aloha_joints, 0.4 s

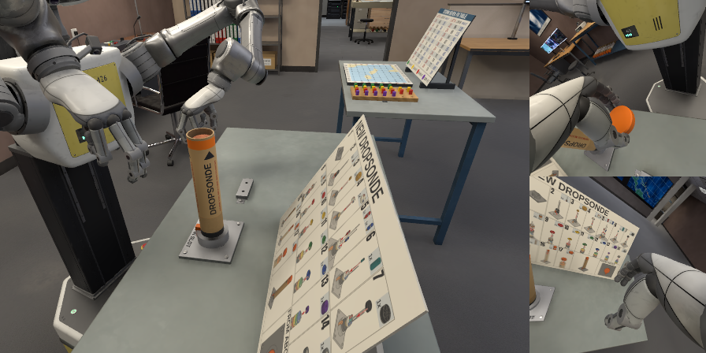R joints 137 86 -117 116 -89 66 -117, 531 -275 325, 1 0 -100, 99 -16 1, 68, tips 12 9 134, 25 92 135, 7 93 135, -11 43 71. L joints 111 66 -113 119 -31 50 96, 409 91 201, 0 0 -100, 54 84 0, 50, tips 13 -17 134, 26 -84 135, 7 -83 135, -11 -46 60. Torso joints 596. Base. Camera 933 -574 566, -37 77 -52, 90 43 -1
[1.933, 1.158, -1.967, 2.068, -0.540, 0.874, 1.671, 0.48, 0.013, -0.017, 0.134, 0.026, -0.084, 0.135, 0.007, -0.083, 0.135, -0.011, -0.046, 0.060, 2.393, 1.509, -2.042, 2.031, -1.554, 1.155, -2.049, 0.65, 0.012, 0.009, 0.134, 0.025, 0.092, 0.135, 0.007, 0.093, 0.135, -0.011, 0.043, 0.071, 0.596, 0.000, 0.000, 0.000]

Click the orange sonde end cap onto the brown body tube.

[2.058, 1.046, -1.872, 1.850, -0.395, 1.046, 1.752, 0.35, 0.015, -0.039, 0.130, 0.025, -0.073, 0.133, 0.006, -0.073, 0.132, -0.011, -0.046, 0.060, 2.392, 1.510, -2.043, 2.031, -1.554, 1.154, -2.050, 0.65, 0.011, 0.008, 0.134, 0.025, 0.092, 0.135, 0.007, 0.093, 0.135, -0.011, 0.043, 0.070, 0.596, 0.000, 0.000, 0.000]
